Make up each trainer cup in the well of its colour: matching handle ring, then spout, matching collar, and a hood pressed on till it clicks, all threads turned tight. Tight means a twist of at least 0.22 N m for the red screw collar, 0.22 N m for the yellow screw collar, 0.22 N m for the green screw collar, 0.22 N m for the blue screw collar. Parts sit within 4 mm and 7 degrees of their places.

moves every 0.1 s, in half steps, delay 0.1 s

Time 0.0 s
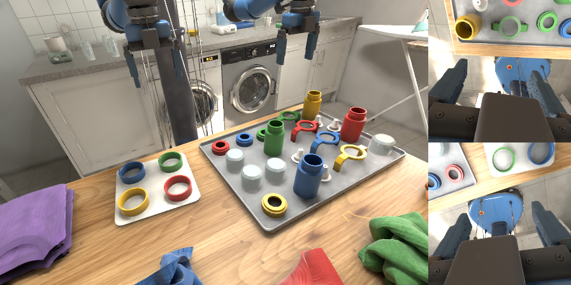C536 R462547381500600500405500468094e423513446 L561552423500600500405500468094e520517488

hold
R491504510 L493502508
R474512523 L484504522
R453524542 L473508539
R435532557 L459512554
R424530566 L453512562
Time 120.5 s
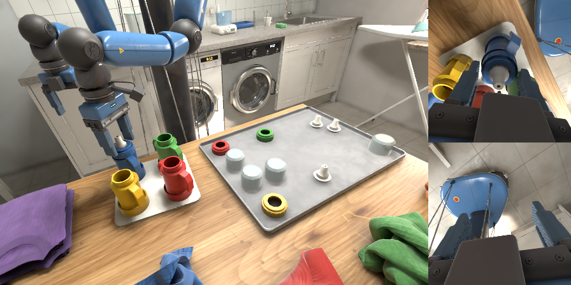C536 R386574401500600500400500494094e393536478 L435579358500600500529500596060e476529426

L500498500500500500460
L500498500500500500490
L500502500500500500490
L501512503500500500490
L503522504
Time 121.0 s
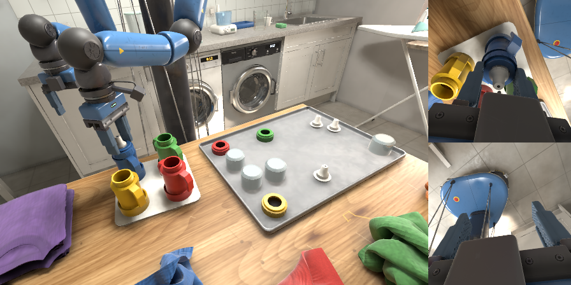C536 R386574401500600500400500494094e393536478 L435579358500600500525500597047e476529425

L504534505
L505542507
hold
L504544505
hold
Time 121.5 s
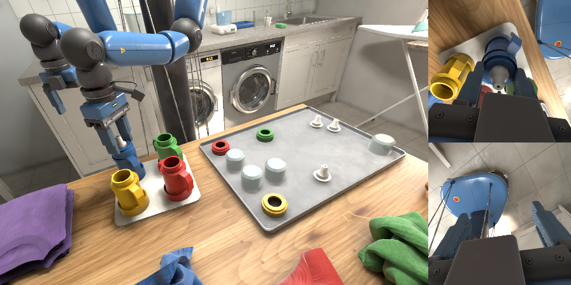C536 R386574402500600500400500494094e393536479 L435579358499600499525501597047e477529426

hold
hold
hold
L506544506501530498500
L506544506501560498500
L504544505501570498500
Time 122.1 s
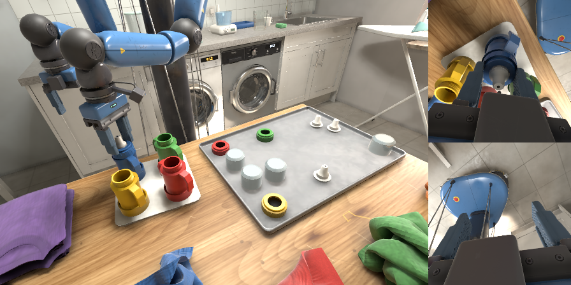C536 R386574402500600500400500494094e393536478 L435579358499600499540501592047e477529425

L504544505503570499500
L504544505503572499500
L506544506501572498500
L504544505501570498500
L505544507503570499500
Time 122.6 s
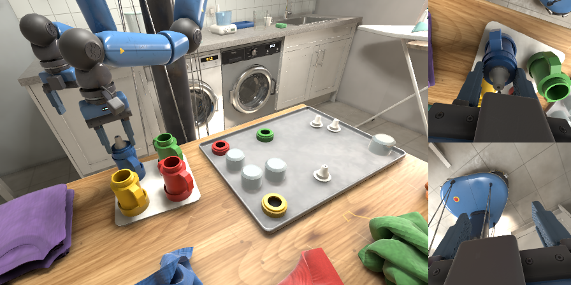C536 R386574402500600500400500494094e393536478 L435579358500600499588501547047e476529425

L505544507503572499500
L505544507503572499500
L506544506503574499500
L506544506503568499500
L506544506503542499500
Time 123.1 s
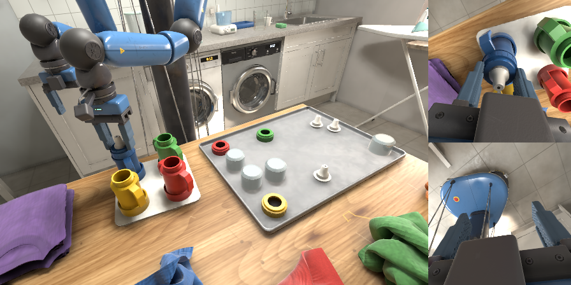C536 R386574402500600500400500494094e393536478 L435579358499600498599500484047e476529426

hold
L506544506505506498500
hold
hold
L505522503
